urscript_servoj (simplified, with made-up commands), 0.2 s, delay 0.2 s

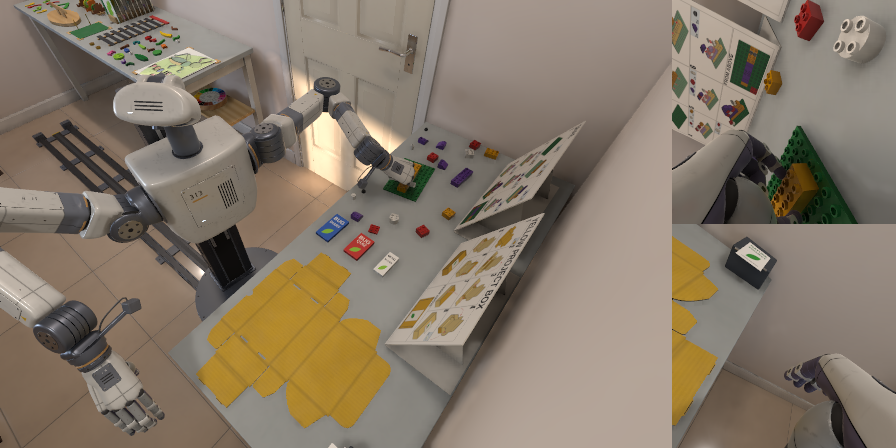R joints 1 136 -12 124 102 -25 38, 463 -377 131, 0 0 -100, 100 0 0, 96, tips 15 -12 123, 21 106 124, 4 106 125, -13 107 122, -28 104 102. L joints 96 111 -103 130 36 -76 34, 343 585 29, -18 53 -83, -95 -31 0, 20, tips 13 -24 123, 14 -75 125, 6 -44 64, -10 -41 57, -22 -41 51. Torso joints 498. Base. Camera 882 -186 930, -48 40 -78, 66 75 -2
right: servoj([0.0099, 2.3759, -0.2120, 2.1676, 1.7821, -0.4431, 0.6571])
right: rq_move(0)
right: set_thumb([0.015, -0.012, 0.123])
right: set_index([0.021, 0.106, 0.124])
right: set_middle([0.004, 0.106, 0.125])
right: set_ring([-0.013, 0.107, 0.122])
right: set_little([-0.028, 0.104, 0.102])
left: servoj([1.6798, 1.9403, -1.7926, 2.2719, 0.6286, -1.3214, 0.5937])
left: rq_move(201)
left: set_thumb([0.013, -0.024, 0.123])
left: set_index([0.014, -0.075, 0.125])
left: set_middle([0.006, -0.044, 0.064])
left: set_ring([-0.010, -0.041, 0.057])
left: set_little([-0.022, -0.041, 0.051])
set_torso([0.498])
set_base([0.000, 0.000, 0.0000])

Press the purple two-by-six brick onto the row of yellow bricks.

right: servoj([0.0084, 2.3764, -0.2119, 2.1678, 1.7807, -0.4416, 0.6590])
left: servoj([1.6925, 1.9447, -1.7217, 2.2781, 0.6907, -1.3634, 0.5415])
left: rq_move(190)
left: set_thumb([0.015, -0.019, 0.124])
left: set_index([0.015, -0.074, 0.125])
left: set_middle([0.006, -0.043, 0.073])
left: set_ring([-0.010, -0.040, 0.064])
left: set_little([-0.022, -0.040, 0.056])
set_base([0.000, 0.000, -0.0004])
